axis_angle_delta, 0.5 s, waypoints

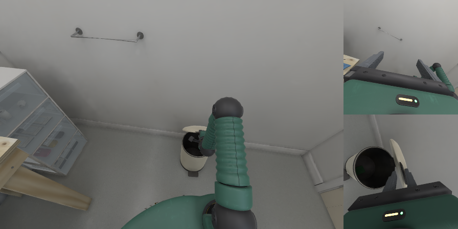R 501 -438 551, 67 -38 -64, 56 -32 77, 28. L 346 362 1113, 73 -68 -7, -65 -72 25, 110. Base. Head -25 50. Camera 102 -32 1395, 58 -27 -77, -42 -91 0

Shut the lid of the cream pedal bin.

right position: -6.4 3.7 -9.6; rotation: -0.52 -0.86 0.00 6.7
left position: 0.0 0.0 0.0
base: 0.0 0.0 0.0
